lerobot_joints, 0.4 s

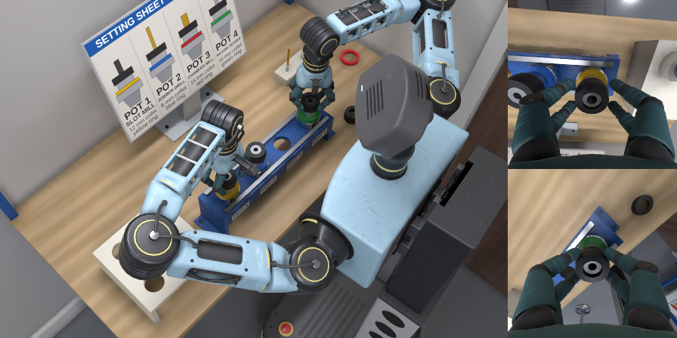R joints 103 64 -90 134 102 -94 -146, 341 -192 182, 0 0 -100, -80 -60 0, 30, tips 19 -23 131, 19 23 131, -19 24 131, -19 -23 131. L joints 115 42 -104 124 -73 83 167, 365 107 179, 0 0 -100, 3 100 0, 48, tips 19 32 131, 19 -32 131, -19 -32 131, -19 32 131. Torso joints 633. Base. Camera -91 585 1301, 32 -41 -86, -78 -62 0
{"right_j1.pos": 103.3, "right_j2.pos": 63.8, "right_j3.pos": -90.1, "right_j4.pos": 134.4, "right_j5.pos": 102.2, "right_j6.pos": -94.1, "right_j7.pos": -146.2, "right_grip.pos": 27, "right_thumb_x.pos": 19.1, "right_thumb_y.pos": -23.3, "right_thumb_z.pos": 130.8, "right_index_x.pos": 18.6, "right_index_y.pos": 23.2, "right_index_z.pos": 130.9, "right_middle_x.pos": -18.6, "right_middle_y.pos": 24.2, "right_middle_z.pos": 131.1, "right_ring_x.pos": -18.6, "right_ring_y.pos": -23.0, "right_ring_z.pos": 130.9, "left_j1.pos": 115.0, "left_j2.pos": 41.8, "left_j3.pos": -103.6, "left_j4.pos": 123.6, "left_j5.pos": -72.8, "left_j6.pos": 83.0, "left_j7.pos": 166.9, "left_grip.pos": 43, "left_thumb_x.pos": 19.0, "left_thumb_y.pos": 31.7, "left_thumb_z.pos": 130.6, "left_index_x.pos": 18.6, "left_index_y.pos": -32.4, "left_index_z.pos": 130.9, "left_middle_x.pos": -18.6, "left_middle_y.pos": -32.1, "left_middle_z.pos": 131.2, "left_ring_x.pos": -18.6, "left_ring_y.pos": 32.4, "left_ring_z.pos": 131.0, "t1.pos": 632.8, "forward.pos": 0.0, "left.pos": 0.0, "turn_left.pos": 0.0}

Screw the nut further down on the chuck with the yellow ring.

{"right_j1.pos": 103.2, "right_j2.pos": 63.6, "right_j3.pos": -90.4, "right_j4.pos": 134.3, "right_j5.pos": 101.9, "right_j6.pos": -93.9, "right_j7.pos": -138.1, "right_grip.pos": 14, "right_thumb_x.pos": 18.4, "right_thumb_y.pos": -12.9, "right_thumb_z.pos": 128.4, "right_index_x.pos": 19.6, "right_index_y.pos": 6.4, "right_index_z.pos": 125.9, "right_middle_x.pos": -17.6, "right_middle_y.pos": 6.3, "right_middle_z.pos": 125.2, "right_ring_x.pos": -17.6, "right_ring_y.pos": -6.9, "right_ring_z.pos": 125.9, "left_j1.pos": 115.0, "left_j2.pos": 41.8, "left_j3.pos": -103.7, "left_j4.pos": 123.6, "left_j5.pos": -72.9, "left_j6.pos": 83.0, "left_j7.pos": 166.9, "left_grip.pos": 34, "left_thumb_x.pos": 19.0, "left_thumb_y.pos": 26.7, "left_thumb_z.pos": 130.6, "left_index_x.pos": 18.6, "left_index_y.pos": -27.4, "left_index_z.pos": 131.0, "left_middle_x.pos": -18.6, "left_middle_y.pos": -27.1, "left_middle_z.pos": 131.2, "left_ring_x.pos": -18.6, "left_ring_y.pos": 27.4, "left_ring_z.pos": 131.0, "t1.pos": 632.8, "forward.pos": 0.1, "left.pos": -0.1, "turn_left.pos": 0.0}
